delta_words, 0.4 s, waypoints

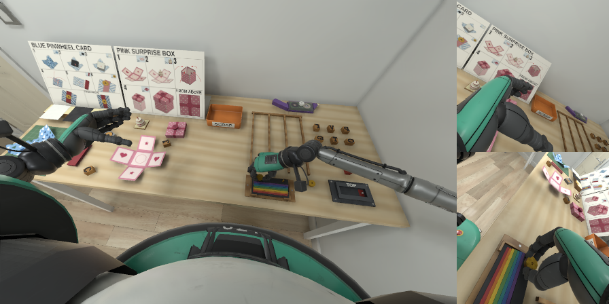R 120 572 261, 0 100 0, -98 0 20, 16, tips 17 32 124, 23 62 125, 6 65 125, -10 43 56, -22 41 51. L -279 332 304, 88 34 33, 33 4 -94, 96, tips 15 12 123, 21 -106 124, 4 -106 125, -13 -107 122, -28 -104 102. Base. Camera 618, 0 84 55, 100 0 0

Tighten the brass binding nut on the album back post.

R right 1 down 1 cw 19 close 15t501527488i498487495m499485493r500499500l500500500 L away 1 B500500500
